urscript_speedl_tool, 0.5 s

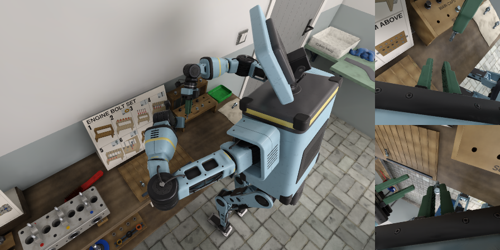R 57 818 789, -3 82 -58, 46 52 72, 11. L 14 829 704, 32 78 54, 95 -26 -20, 18. Base. Camera 1002, 5 76 65, 100 -7 0

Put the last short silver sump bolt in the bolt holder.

speedl(in_tool([0.023, 0.119, -0.064, -0.80, 0.58, 0.61]), a=5) # right
rq_move(255) # right
speedl(in_tool([-0.221, -0.120, -0.073, 0.41, -0.37, -0.64]), a=5) # left
rq_move(212) # left
set_base([0.000, 0.000, 0.000])
